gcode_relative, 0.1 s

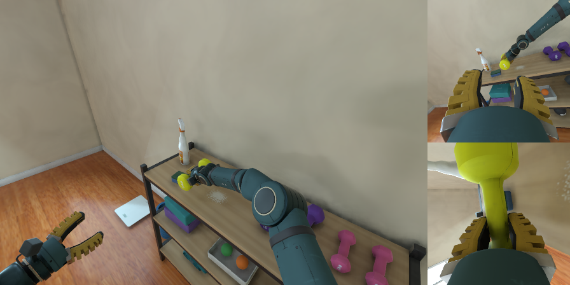R 837 49 112, 73 38 -58, -37 -49 -79, 28. L 462 300 245, 83 -55 2, -48 -74 -48, 53. Camera 103 -5 676, 88 -5 -47, -6 -100 0

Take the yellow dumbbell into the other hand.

T1 G91 G1 X-12.8 Y2.1 Z6.4 A-2.2 B0.1 C3.2 S4.1
T2 G91 G1 X10.5 Y-8.2 Z-2.0 A3.1 B-2.3 C-2.1 S51.9
